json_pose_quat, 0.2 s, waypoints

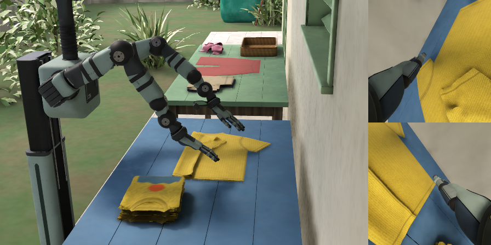R 580 -166 867, 0 0 -100, 100 1 0, 24, tips 47 88 62, 22 120 81, 3 128 86, -15 122 82. L 661 162 870, 1 -1 -100, -93 37 -1, 25, tips 46 -87 62, 22 -120 81, 3 -129 86, -15 -122 82. Base. Camera 850 -1842 1640, -17 93 -34, 99 17 -4
{"right": {"position": [0.580, -0.166, 0.867], "rotation": [0.000, -0.702, -0.712, -0.002], "gripper": 0.024, "thumb": [0.047, 0.088, 0.062], "index": [0.022, 0.120, 0.081], "middle": [0.003, 0.128, 0.086], "ring": [-0.015, 0.122, 0.082]}, "left": {"position": [0.661, 0.162, 0.870], "rotation": [0.003, -0.561, 0.828, -0.006], "gripper": 0.025, "thumb": [0.046, -0.087, 0.062], "index": [0.022, -0.120, 0.081], "middle": [0.003, -0.129, 0.086], "ring": [-0.015, -0.122, 0.082]}, "base": [0.000, 0.000, 0.000]}

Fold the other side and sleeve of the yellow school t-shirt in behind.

{"right": {"thumb": [0.047, 0.087, 0.062], "index": [0.023, 0.120, 0.081]}, "left": {"gripper": 0.030, "thumb": [0.062, -0.071, 0.072], "index": [0.021, -0.112, 0.090], "middle": [0.003, -0.124, 0.091], "ring": [-0.015, -0.120, 0.084]}}
